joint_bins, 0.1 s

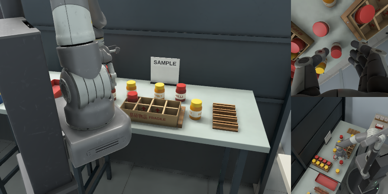R joints -95 10 -35 130 -8 52 136, 239 321 132, 0 -7 -100, -5 -100 7, 66, tips 0 -45 176, 30 42 178, 0 44 178, -30 43 178. Torso joints 765. Camera -133 -603 591, 48 74 -48, 83 -55 -1

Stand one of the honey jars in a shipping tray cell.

122 129 133 126 131 126 139 110 128 128 128 128 128 128 128 128 128 128 128 128 128
